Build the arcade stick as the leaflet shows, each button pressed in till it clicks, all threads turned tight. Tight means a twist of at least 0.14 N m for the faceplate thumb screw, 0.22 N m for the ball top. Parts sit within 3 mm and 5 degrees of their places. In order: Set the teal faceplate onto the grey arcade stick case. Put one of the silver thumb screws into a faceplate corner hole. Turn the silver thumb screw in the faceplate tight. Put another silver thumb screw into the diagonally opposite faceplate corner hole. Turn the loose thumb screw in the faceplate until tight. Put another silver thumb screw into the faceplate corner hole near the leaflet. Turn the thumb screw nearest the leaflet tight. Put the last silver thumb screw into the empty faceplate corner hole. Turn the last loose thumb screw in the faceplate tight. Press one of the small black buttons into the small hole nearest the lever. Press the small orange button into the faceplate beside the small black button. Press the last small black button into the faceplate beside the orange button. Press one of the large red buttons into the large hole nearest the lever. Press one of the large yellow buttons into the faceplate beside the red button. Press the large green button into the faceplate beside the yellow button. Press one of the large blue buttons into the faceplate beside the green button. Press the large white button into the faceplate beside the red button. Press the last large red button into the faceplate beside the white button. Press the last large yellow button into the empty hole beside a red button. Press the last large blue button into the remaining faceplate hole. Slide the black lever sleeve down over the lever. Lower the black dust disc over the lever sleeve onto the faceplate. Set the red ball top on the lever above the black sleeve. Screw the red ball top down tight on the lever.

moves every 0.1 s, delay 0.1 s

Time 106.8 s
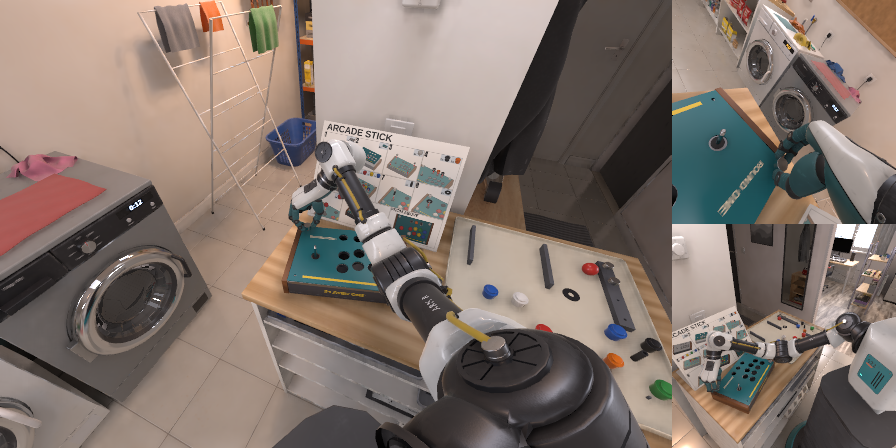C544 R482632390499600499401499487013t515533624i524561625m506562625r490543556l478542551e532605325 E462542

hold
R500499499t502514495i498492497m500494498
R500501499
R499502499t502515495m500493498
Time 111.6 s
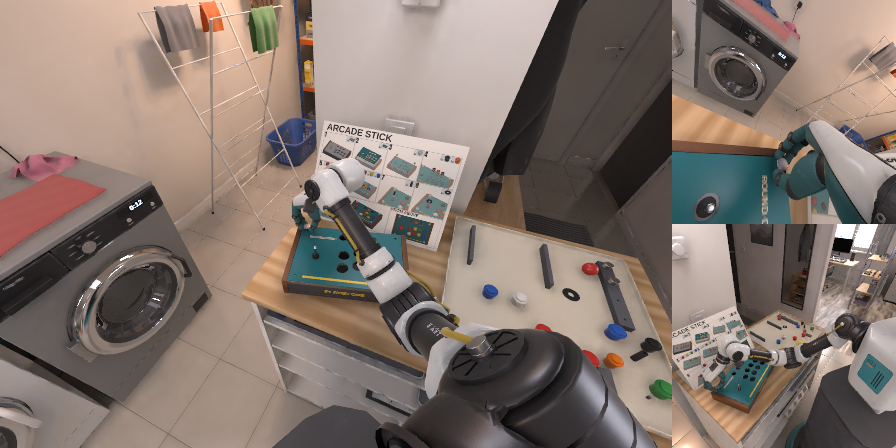C543 R482633390499600499423500564013t515533623i524561625m506562625r490540563l479539557e535618312 E462542

R499498498500556499500r500500497
R499498498500556499500t501514496r500500497l500500498
R499498498500556498500
R499498498500556498500r500501497l500500498
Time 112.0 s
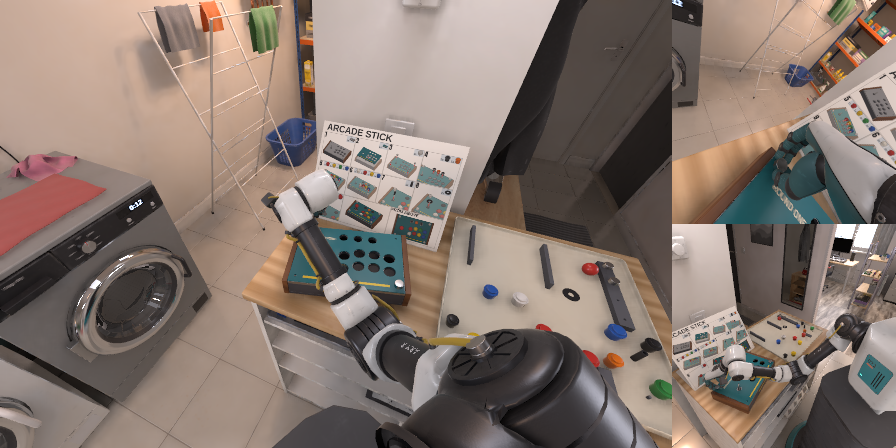C543 R482633390498600499488501599013t515533623i524560625m507561625r491540560l479540554e518623303 E462542

R499498498500556498500
R499498498499556499500
R499498498499552499500t501511496i499494498m499493497l500501499
R499497498500533499500t500504499i500498499m500498499l500501500
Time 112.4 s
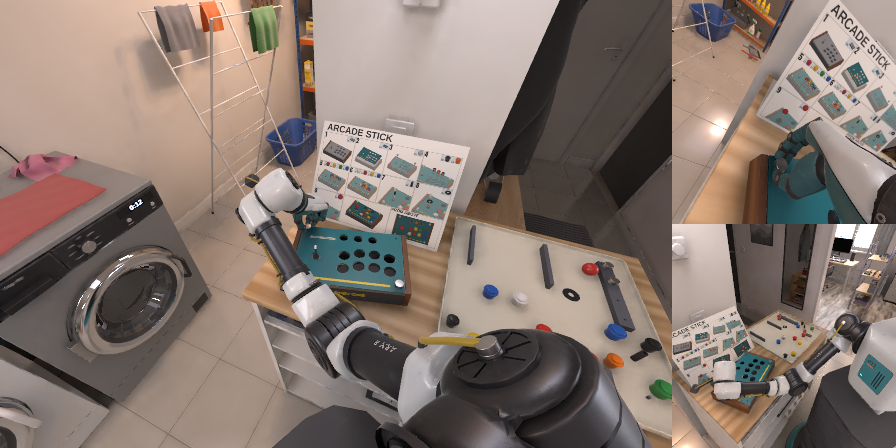C543 R482633390499600500560501580013t515533624i524561625m507561625r491541557l479540552e501616304 E462542

R500498498500508499500t500499500i500501500m500501500r500500501l500500501
R500498498500479500500t500497500i500503500m500503500l500499501
R500498498500458500500t500495500i500505500m500505500
R501498498500447500500
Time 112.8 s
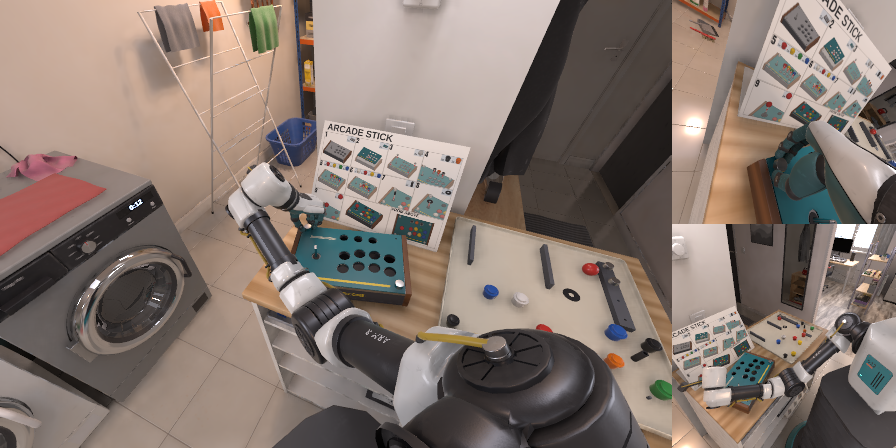C544 R482633390499600499573501568016t515531624i524563625m506563626r491541558l479540553e498613306 E462542

R501498498500444500500t500498500
R501498499500444501500t500499500i500502500m500502500r500500502l500500502
R500498499501445501500t500499500r499500504
R500498499501445501500t500498501r499499503l500501504
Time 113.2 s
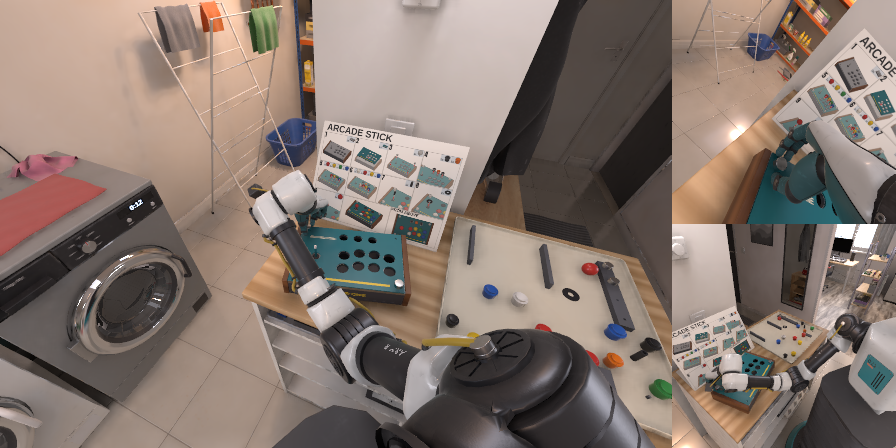C543 R482633390500600499509501600024t515528624i524567625m507567626r491541558l478539553e512622303 E462542

R500498499500444501500l500500503
R500498499500444501500r500500502l500500503
R500498499500444501500r500500502
R500498499499445501500l501500502
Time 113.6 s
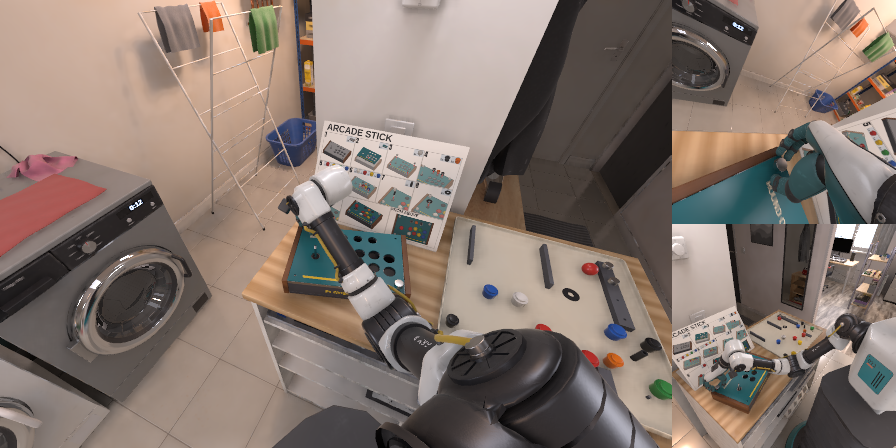C543 R482633390501600500439501579027t515526625i524567625m506568626r490540562l478540557e530620309 E462542

R501497500499445501500t500506500i500496500m500494500r500500503l501499502
R500497500499445501500r500500503
R500497500499448502500t500506500i500496500
R499497499499468502500t500505500i500496500m500495500
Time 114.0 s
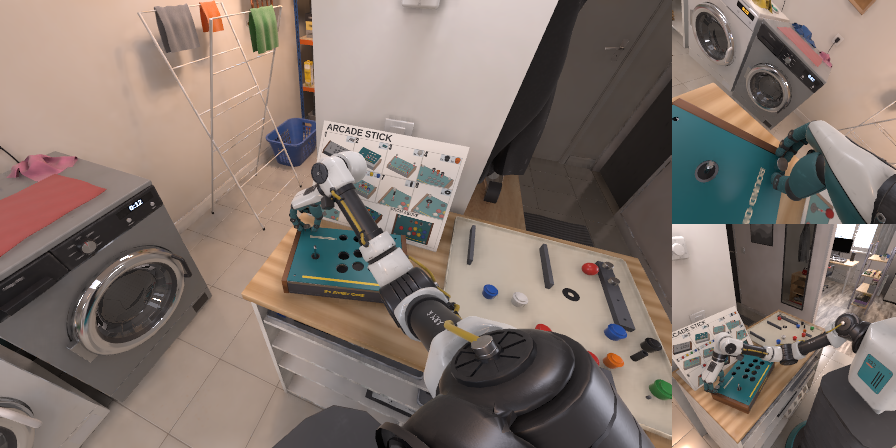C543 R482633390501600500401501516020t515530625i524565625m506564626r490540565l479539559e535610320 E462542

R500497498500491501500i500496501m500499500
R501498497500521500500t500506498i499498499m500497498r500500499
R501498498500542499500t501513495i499497498m500495497r500500497l500500498
R500498497500553500500t502514495i499495497m499493496l501500497
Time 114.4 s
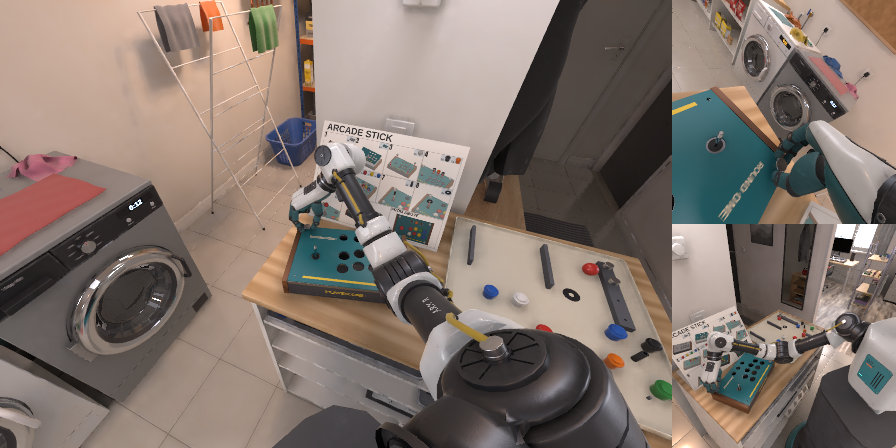C544 R482633390500600500400500497015t514532625i524562626m506562626r490540566l479539560e534607323 E462542

R499498498500556500500i499494498m499492497r500500497
R498497498501556500500t503514496i499493498m499491497r500500497l501501497
R498497498501556500500i498492498m500491497
R498497498501556499500t502515495r500500497l500500498
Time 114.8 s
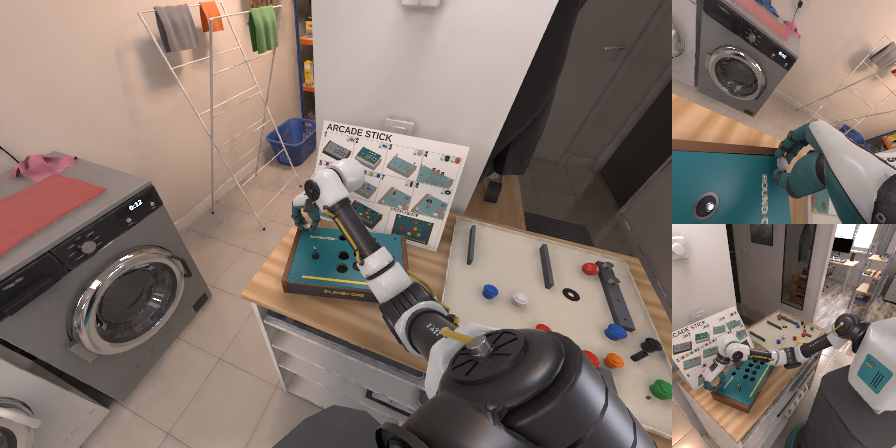C544 R482633390500600499423500564013t515534624i524562625m506562625r490540562l479539557e535618312 E462542

R499497498500557499500r500500497l500500498
R499497498500557499500
R499497499500557499500r500501497l500501498
R498497499500556499500
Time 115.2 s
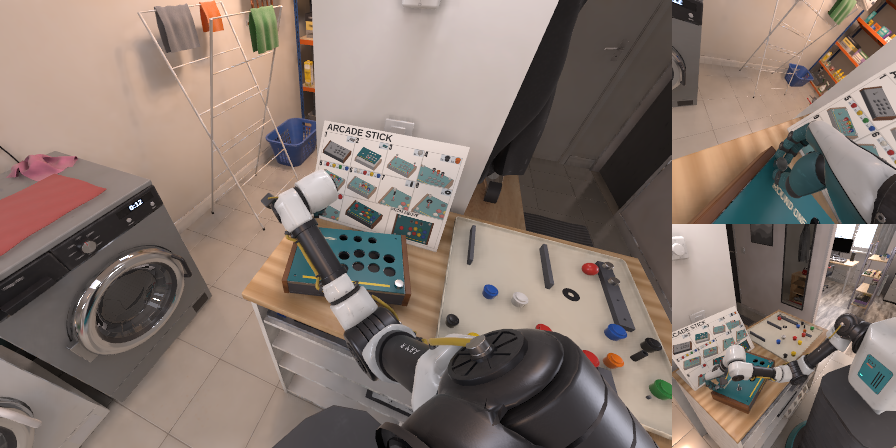C543 R482633390499600499488501599013t515534624i524562625m506561625r490540559l479539554e517623303 E462542

R499497499500556499500
R499497499500556498500r500501499l500501499
R499497499500553498500t502511496i499494498m500494497
R499497499500535498500t500504499i500498499m500498499
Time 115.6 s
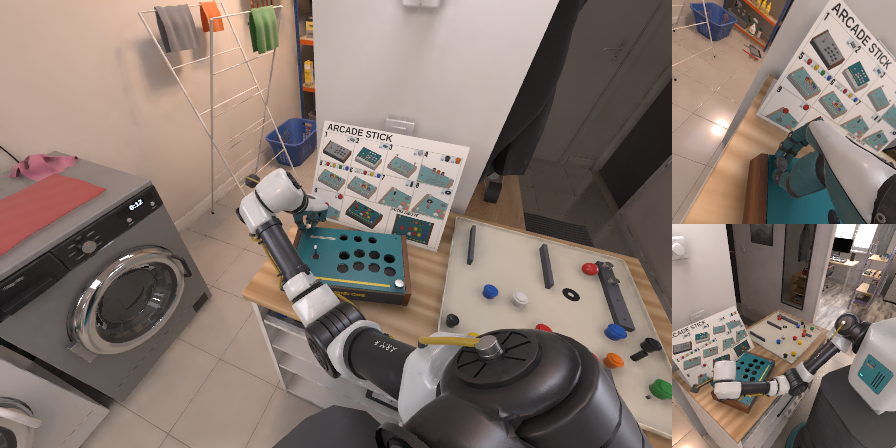C543 R482633390499600499560501580013t515534624i523562625m506561625r490541557l478540552e501616304 E462542

R500496499500515499500t500499500i500501500m500501500r500499500l500499501
R500496498t500497500i500504500m500503500
Rt500496500i500506500m500505500
Rt501494500i500506500m500506500r500500503l500500503
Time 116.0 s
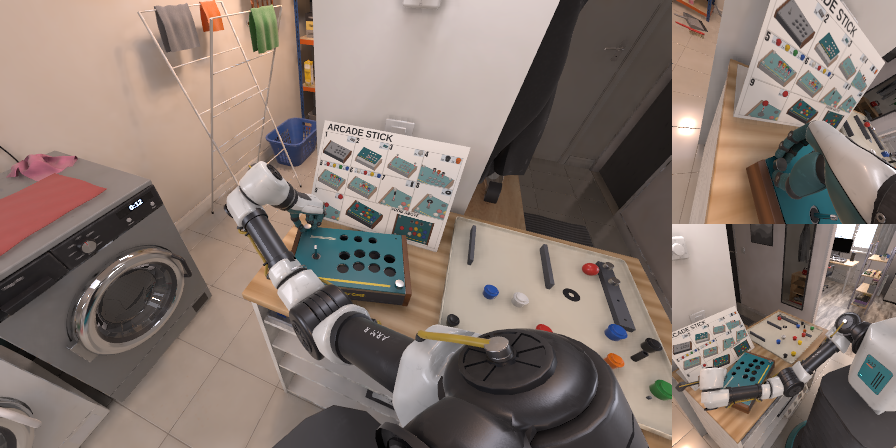C543 R482633390500600499582500558017t514531624i524563625m506563625r490541557l478540552e496610308 E462542

Ri500503500m500504500r500500504
R499499499r499502505l501500503
Rt500499500r500500505
R500502499r500499504l500500502
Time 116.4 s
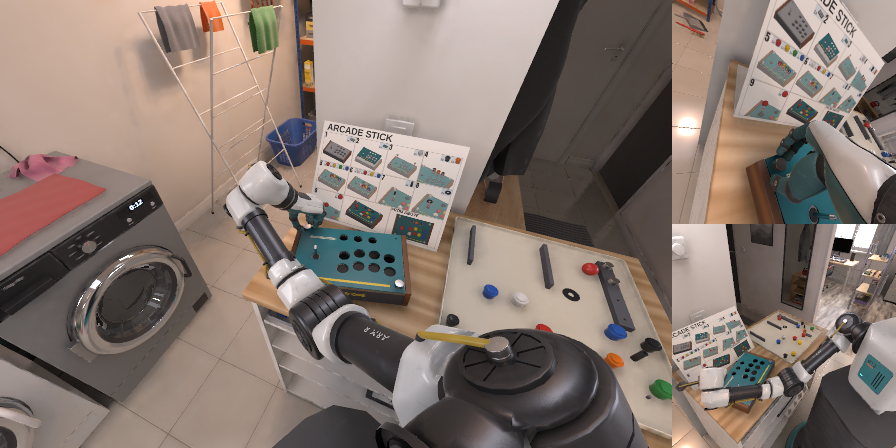C543 R482633390500600499581500558027t515526624i524568625m506568625r490541561l478540555e496610308 E462542

R500504498r500499503l500500502
Rr500500502
R500501498l500500502
Rr500500501
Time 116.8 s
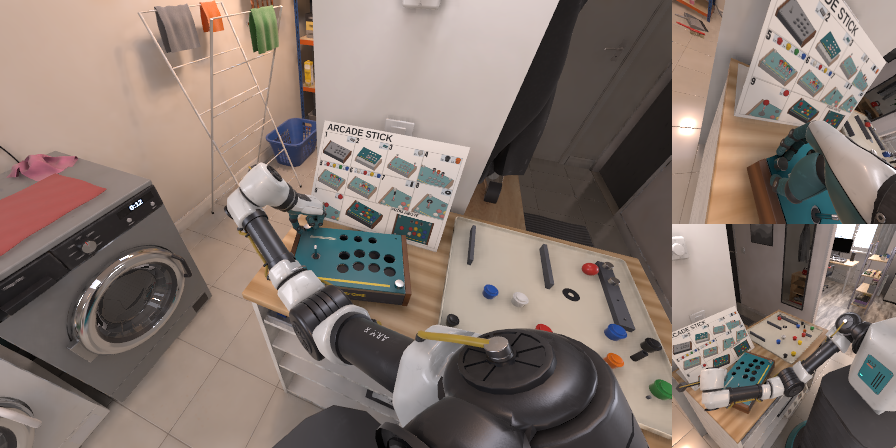C543 R481634390500600499581500558027t515526624i524568625m506568625r490540565l478540558e496611308 E462542

R500501499500500500500
Rl501499501
R500499499500499500500
R500497498500497500500
R500496498500485500500
R500496498500467500500
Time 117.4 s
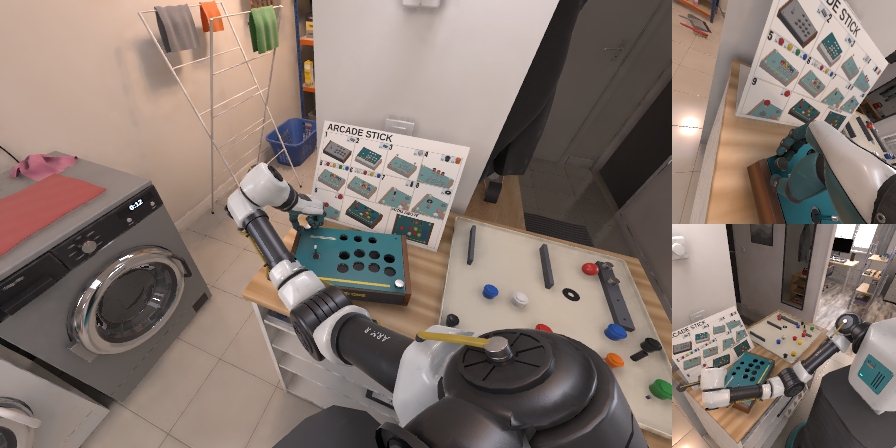C543 R481634390500600499579501561027t515526624i524568625m506568625r490540566l479539560e497611307 E462542

R501497498501452500500
R502497498501446501500
R501497498501445501500
R501498499500444500500
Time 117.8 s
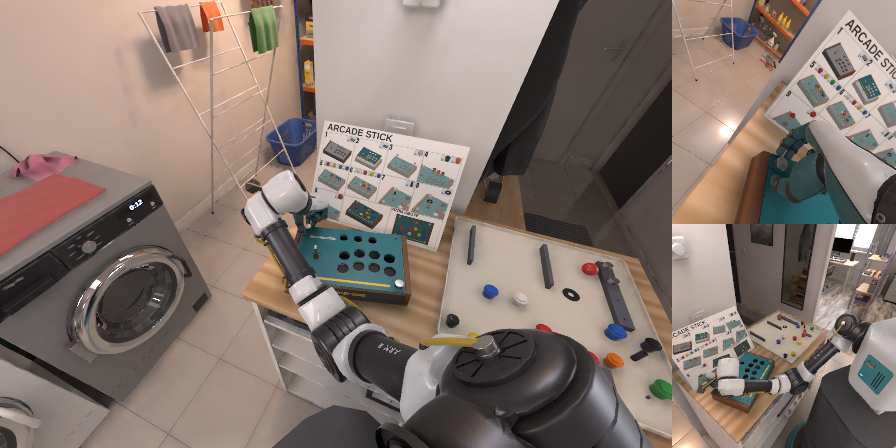C543 R482633390499600499528501596027t515526624i524568625m506568625r490540566l479539560e505619302 E462542

R500498499500444500500
R500498499500445501500
R500498499500444501500
R501498499500444501500
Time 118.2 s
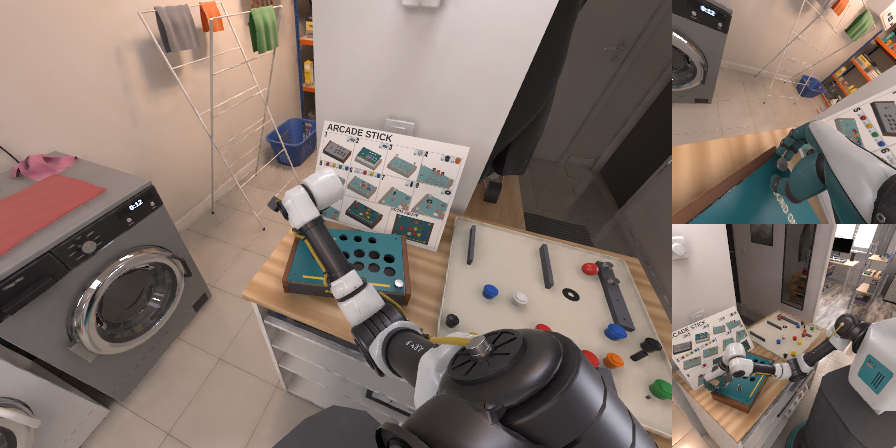C543 R482633390501600499455501589027t515526624i524568625m506568625r490540566l479539560e523622305 E462542

R501498499500445501500
R501498500499445502500
R500497500499445501500t500505500i500491500m500495500
R500497500499444501500
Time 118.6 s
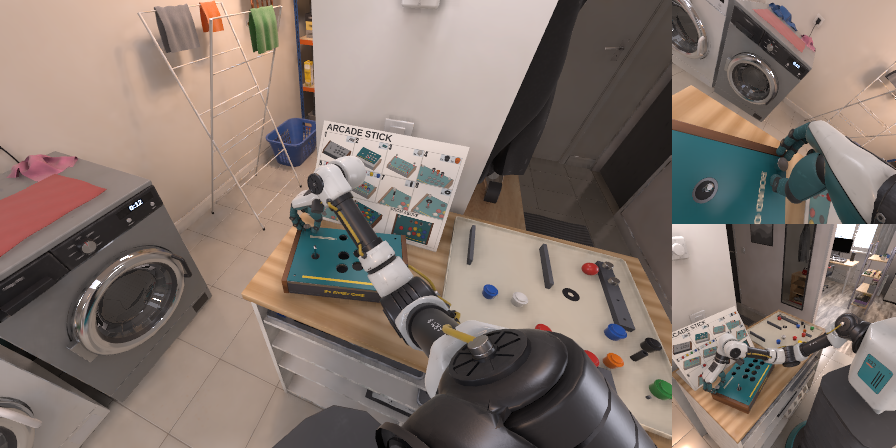C543 R482633390501600500406501534027t515526624i524568625m506568625r490540566l479539560e536615315 E462542

R499497499499457501500i500496500
R500497499t500504500m500495500
R501497498500507500500t500504500
R501497498500533500500t500503499i500498500m500499500
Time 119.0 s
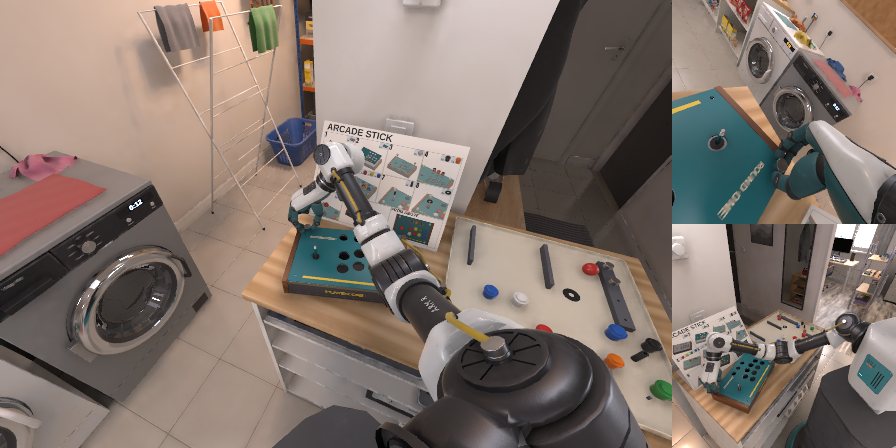C544 R482633390500600499401500488017t515530624i524563625m506562625r490540566l479539560e532605324 E462542

R501498497500549500500t501508497i499495499m500497498r500500497l500500498
R500499497500554500500t502513495i499492498m500494496
R499499498501555500500t502513495i498492497m499491495r500500497l501500497
R498498499501556500500t502512496i498491497m499490495r500500497l501501497
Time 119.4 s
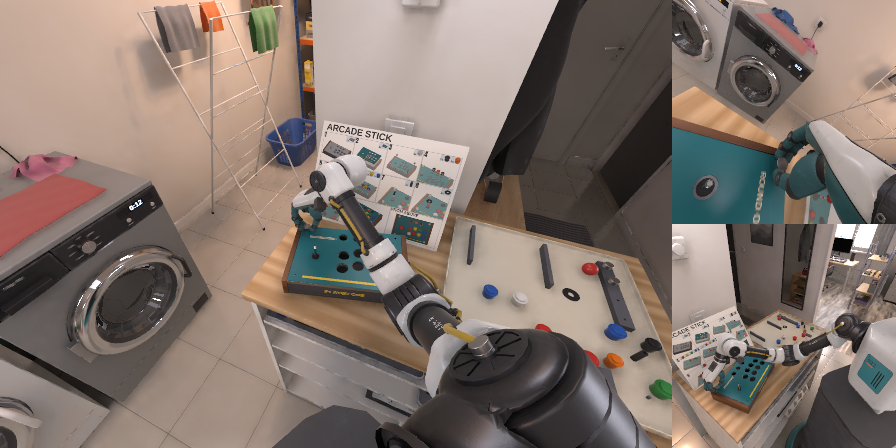C543 R482633390500600499413500549013t515534623i524562625m507563625r490540564l479539558e537614316 E462542

R499498499500556499500m499490496r500500497
R499498499500555499500i499492498m500492497r500500497l501500498
R499498499500556499500r500500497l500500498
R499498498500556499500
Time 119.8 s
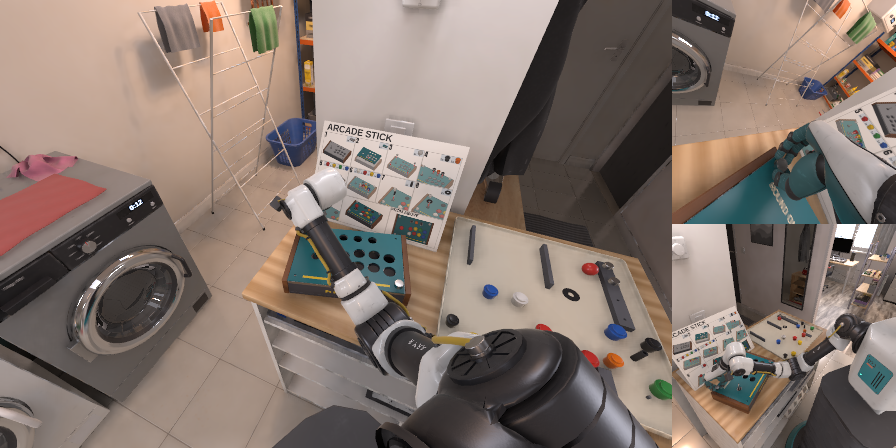C543 R482633390499600499470500595012t515533623i524561625m506561624r490540561l479540555e525622306 E462542

R499498498500556498500t501514496r500501497l500500498
R499498498500556498500
R499498498500556498500l500501498
R499498499499555499500
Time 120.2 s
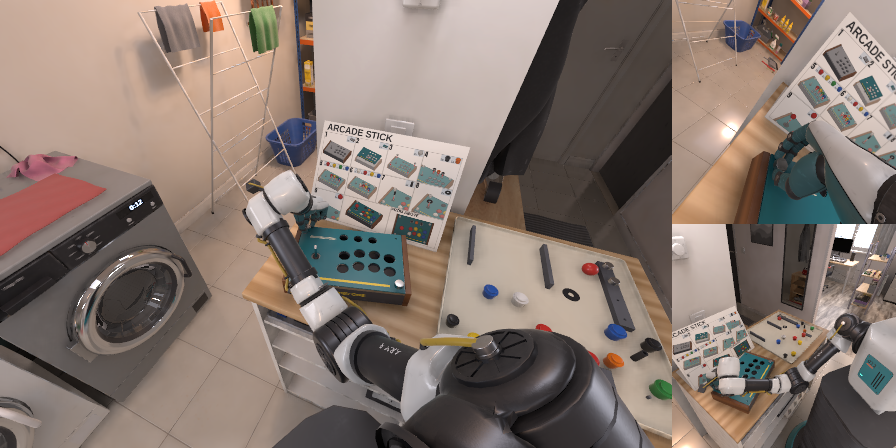C543 R482633390499600500544501590012t515533623i524561625m506561624r490541558l479540553e506620302 E462542

R499498499500543499500t500507498i499496499m500496499
Rt500499500i500499500m500499500l500499501
R500498498500493500500t500498500i500502500m500502500l500499501
R500498498499468500500t501496500i500504500m500504500
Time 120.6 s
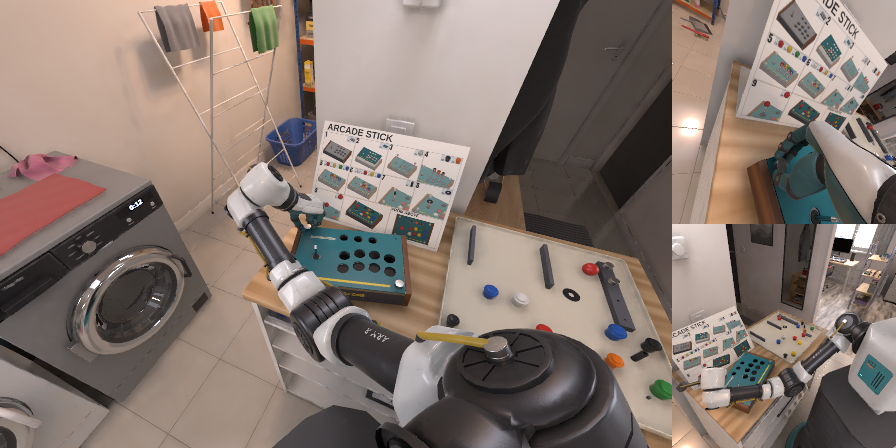C543 R482633390500600500580500560014t515532624i524561625m506562625r490541557l478540552e497611307 E462542

R501498498500451500500t501496500i500504500
R501498498501445500500t500497500i500503500m500503500
R501498498501444501500i500503500r500500502l501500502
R501498499500444501500t500499500r500500504
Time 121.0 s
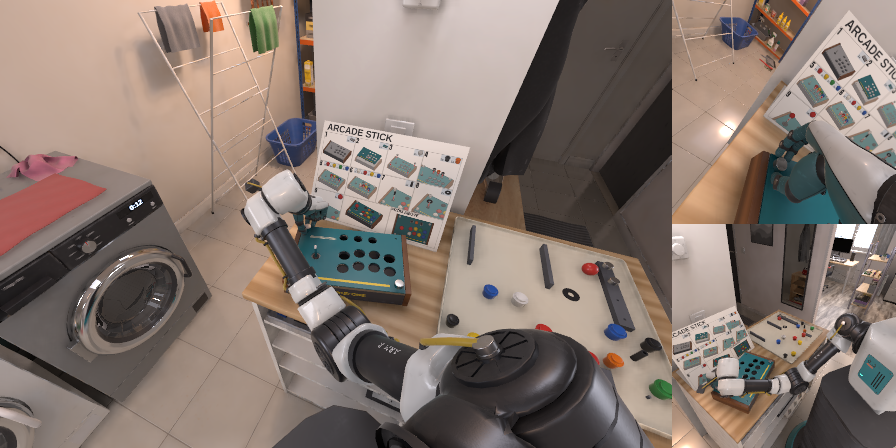C543 R482633390500600499528501596022t515528624i524565625m506566625r490541557l478540552e505619303 E462542

R500498499500444501500t500498501m500501500r500499503l501499505
R500498499500445501500r499501504
R500498499500444501500m500501500r499500504
R500497499500445501500l500500503
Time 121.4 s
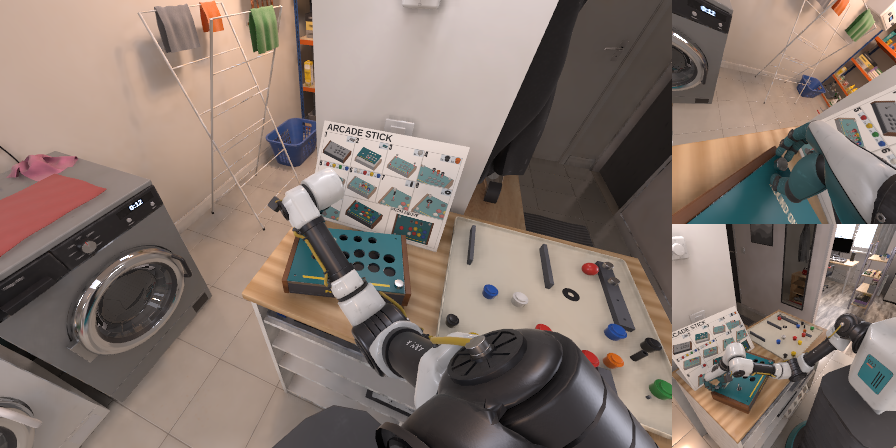C543 R482633390501600499455501589026t515526624i524567625m506567625r490541562l479539557e523622305 E462542

R500498499500445501500r500500502l500500502
R500497499500444502500r500500502
R500497500499444502500t500506500i499495500m500496500
R501497500499444501500
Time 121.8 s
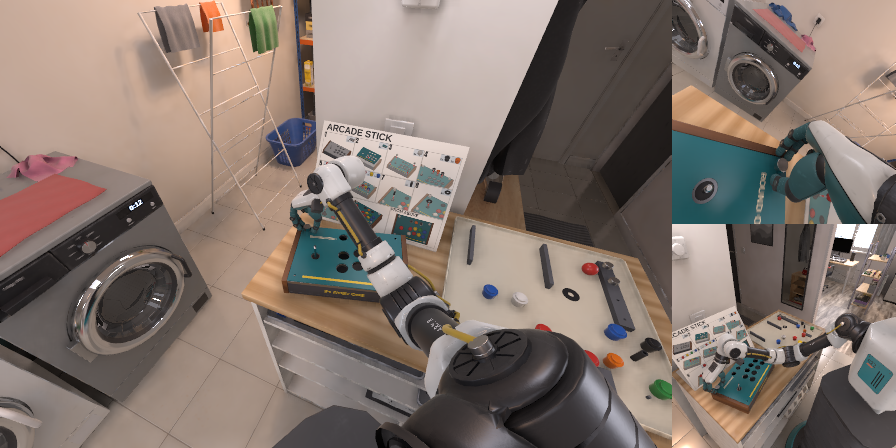C543 R482633390501600500406501534026t515526625i524567625m506568625r490541565l479539559e536615315 E462542

R500497500500457501500t500506500i500495500m500496500
Rt500504500m500496500
R500497498500507501500t500500499i500500499m500496501
R501497497500533500500t500506498i499497499m500499499
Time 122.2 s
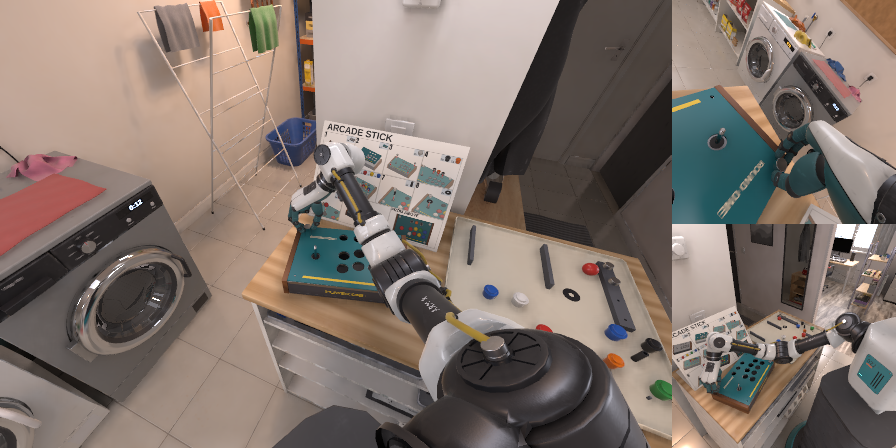C544 R482633390500600500401500488016t515531625i524562626m506562625r490541566l479539560e532605324 E462542

R501498497500549500500t501510497i499495499m500498499r500500497l501500498
R500499497500554500500t501511497i499494499m500496497
R499498498500555500500t502511497i499493498m500493497l501500497
R498498499500556500500t502512496i499492497r500500497l501500497
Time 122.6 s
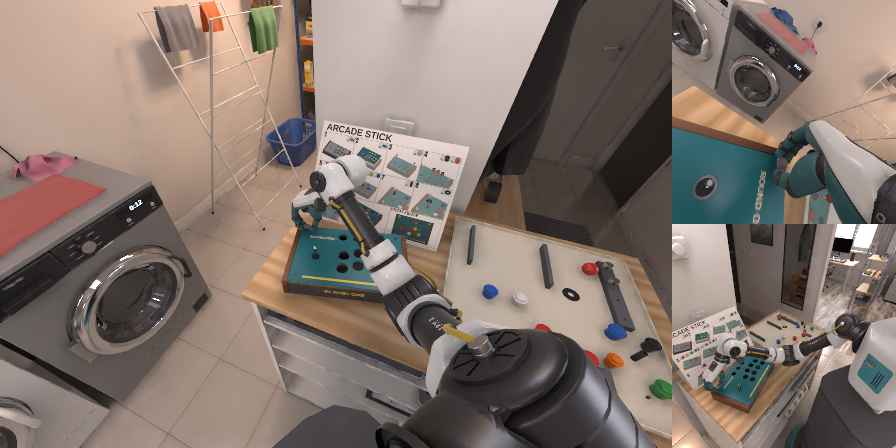C543 R482633390500600500413500549013t514534624i524562626m506563625r490541563l479539558e537614316 E462542

R498498499500556500500t502513496m500492496
R499498498500555499500t502515495i498492497r500500497l501500497
R499498498500556499500t503515495i498493498r500501497
R499498499500556498500l500500498
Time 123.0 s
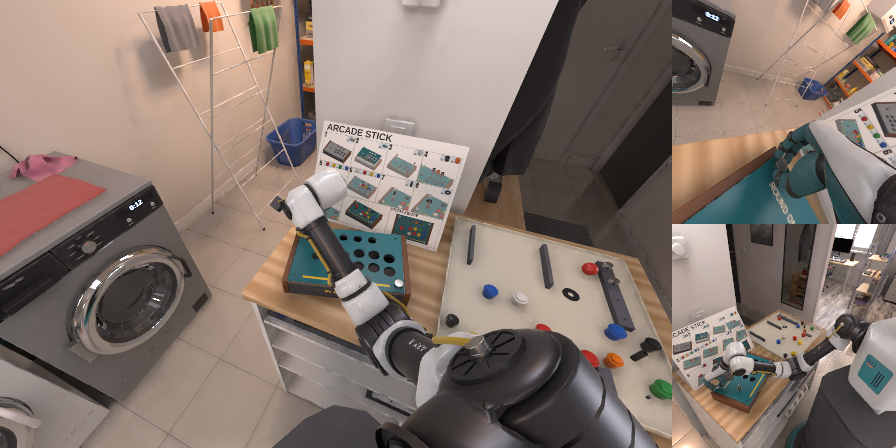C543 R482633390499600499470500595013t514534624i524561625m506562624r490540560l479539555e525622306 E462542

R499498499500556498500m499493497r500501497l500501498
R499498499500555498500
R499498499500555499500
R499498499500556499500i499492497r500501499l500501499
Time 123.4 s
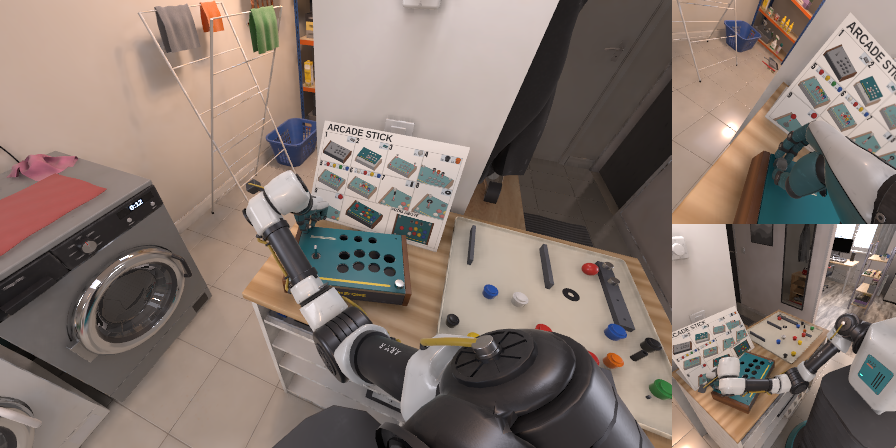C543 R482633390499600500544501590012t515534624i524562625m506562624r490541557l479540552e506620302 E462542

R499498499500544499500
R500497499500524499500
hold
R500497498500501500500r499501499l500501499
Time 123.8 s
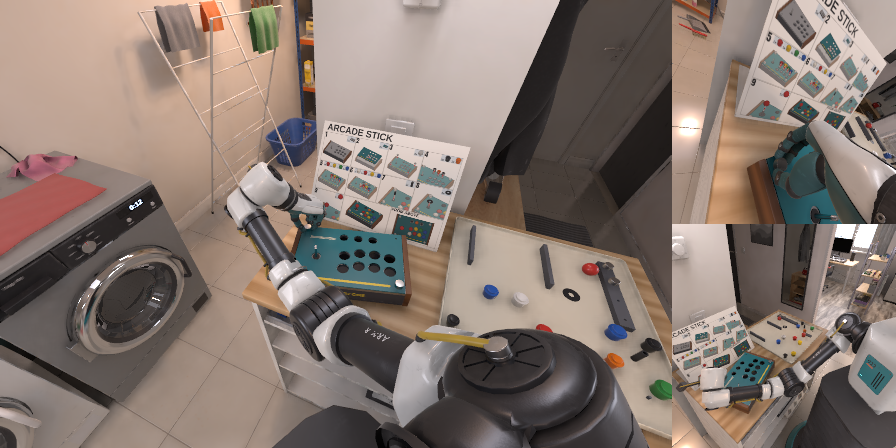C543 R482633390500600500581500558012t515534624i524561625m506561624r490542557l479540551e497611307 E462542

hold
Rt502511496i498494498m500496498l500501500
R500498498500498500500t500504499i499498499m500498499r501500500l500500501
R500498498500493500500t500499500i500501500m500501500r501499501l500499501
R501498498500476500500t500497500i500503500m500503500
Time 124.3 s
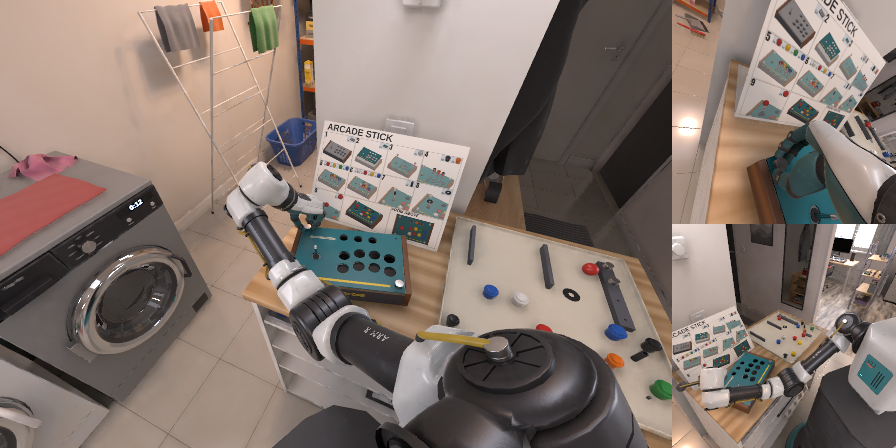C544 R481633390500600500581501559013t515534624i524562625m506562624r490543556l478542551e496611307 E462542

R501498498500458500500t500495500i500504500m500505500
R501498498500447501500i500503500
R501498498500445501500t500497500m500501500l501500500
R501498498501445501500t500497500i500501500m500500501r500499504l501500502
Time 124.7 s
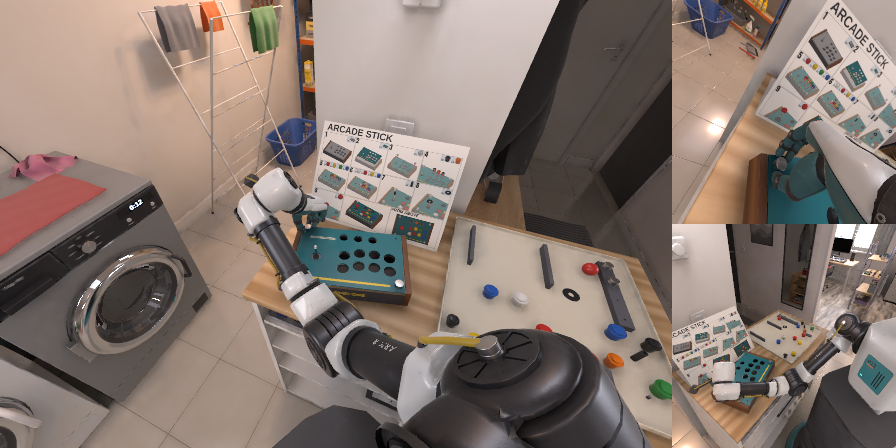C543 R482633390500600499545501589022t515529624i524566625m506566624r491542557l478541552e504618303 E462542

R500499499501445500500i500501500m501501500l501499505
R500498499501444501500m501501500
R500498499500444501500i499501500m501501500r500498503
R501498499500444501500r500498503l500500502
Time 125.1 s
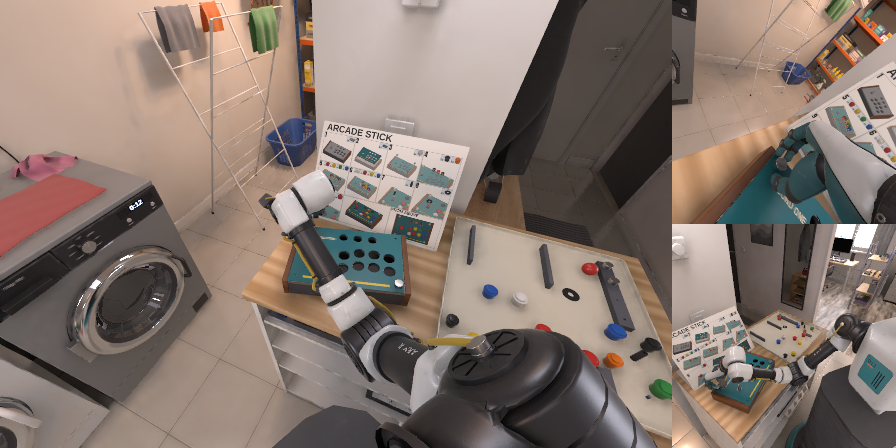C543 R482633390500600500472500596025t515527624i524567625m506567624r491541561l479540556e521623304 E462542

R500499499499445501500r500499503l500500502
R500498499499445501500
R500497499499445501500t500504500i500496500m500496500r499501503l500500502
R500497500499445501500
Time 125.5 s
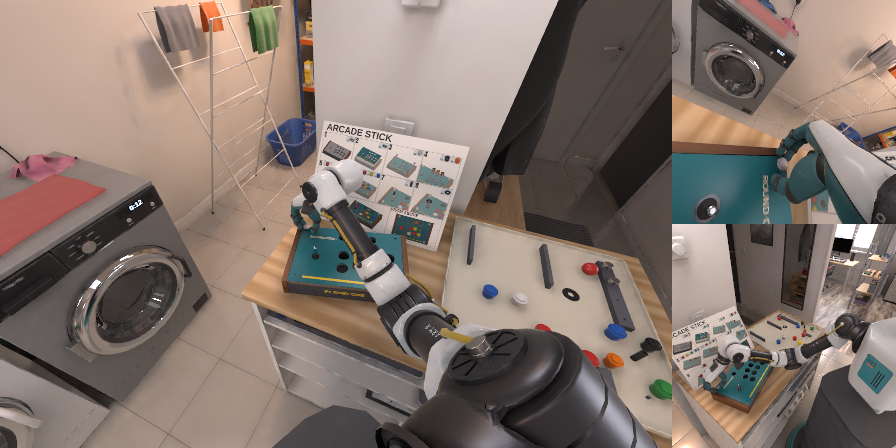C543 R482633390501600500414501551026t515526624i523568625m507568625r491539564l479539558e536616314 E462542

R500497500499448502500m500496500
R500497499500467502500t500503500i500496500m500496500
R500497498500491501500i500496500m500498500
R501499497500521499500t500500501i500496500m500501500
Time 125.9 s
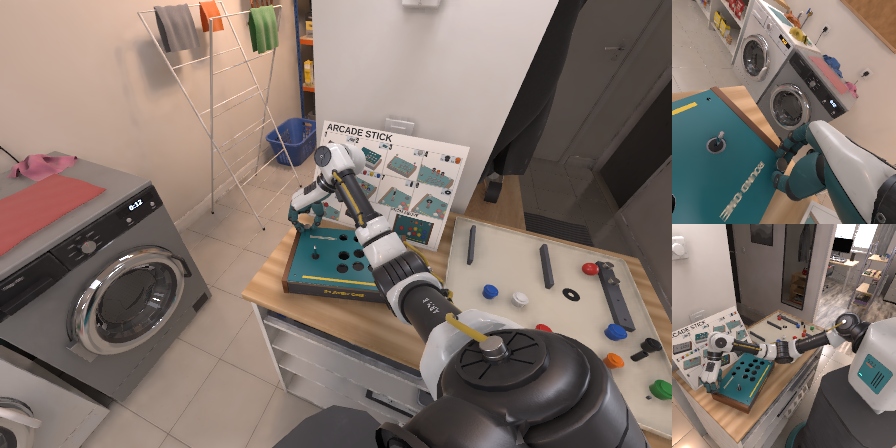C544 R482633390499600500401499489018t515530624i523563625m507563625r490540566l478540559e532606324 E462542

R501498497500542499500t500504499i500499499m499498499r500500499
R500499497500553500500t501510497i499496498m499495498r500500497l500500498
R500498498500556500500t501515495i499494498m499491497l501500497
R499498499500555500500i499494498r500500497
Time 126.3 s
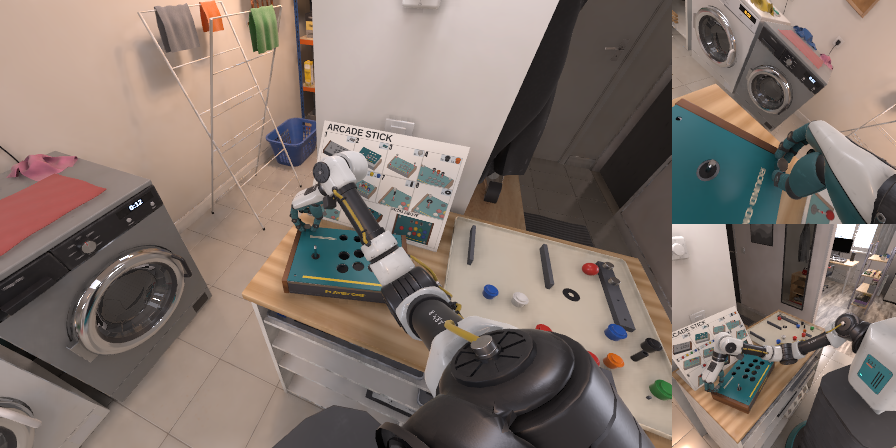C543 R482633390500600499405500532014t515533624i524562625m506564625r490540565l478540559e537613317 E462542

R499498499500555500500i499493498m500490497r500500497l501501498
R499498499501556499500t501512496r500500497l501500498
R500498499500556499500t501513496r500500497l500500498
R500498498500556499500r500500497l500500498
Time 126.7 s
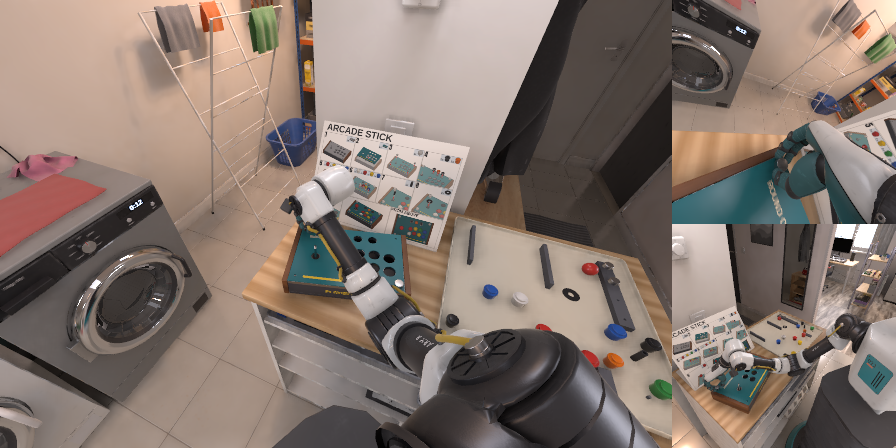C543 R482633390499600499453500588012t516534623i524561625m506563625r490540562l479540556e527622307 E462542

R500498498500555499500t500513496l500500498
R500498498500556498500r500501497l500501498
R500498498500556498500
R500498498499555498500
